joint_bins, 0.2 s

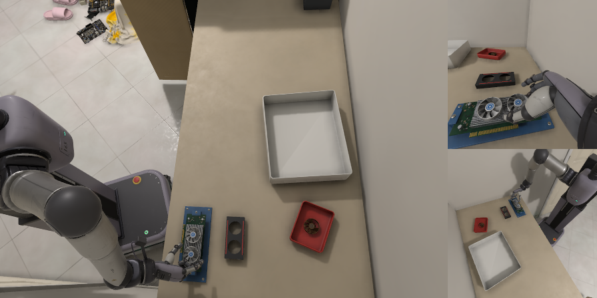R joints 130 28 -46 126 -48 70 76, 375 -395 65, 56 44 -70, 61 -79 0, 45, tips 12 0 105, 13 78 105, 5 36 62, -8 34 55. Torso joints 744. Base. Camera 540 -505 948, 2 41 -91, 95 -29 -10

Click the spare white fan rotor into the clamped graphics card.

131 111 121 130 120 116 129 140 128 129 128 128 128 128 128 128 128 128 128 128 128 128 128 128
